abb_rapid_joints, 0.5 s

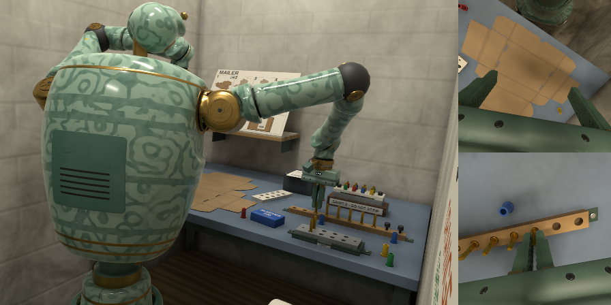R joints 2 111 -25 112 117 -59 48, 359 -503 845, 0 1 -100, 31 95 1, 7. L joints 140 11 -97 108 157 -97 121, 349 -15 1093, 0 0 -100, 0 100 0, 110. Torso joints 257. Base. Camera -804 -455 1203, 96 21 -18, 23 -97 7
T_ROB_R: MoveAbsJ [2.0,111.4,-25.3,111.8,116.6,-58.9,48.3], vmax, fine, tool0;
T_ROB_R: g_MoveTo 6.6;
T_ROB_L: MoveAbsJ [140.4,10.9,-96.5,107.9,156.9,-96.9,121.0], vmax, fine, tool0;
T_ROB_L: g_MoveTo 110.0;
Set_torso [257.2];
Set_base [0.0,0.0,0.0];

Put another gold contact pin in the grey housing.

T_ROB_R: MoveAbsJ [10.2,118.3,-30.1,114.6,124.8,-60.7,44.9], vmax, fine, tool0;
T_ROB_R: g_MoveTo 0.0;
T_ROB_L: MoveAbsJ [140.4,10.9,-96.5,108.0,156.9,-96.8,121.1], vmax, fine, tool0;
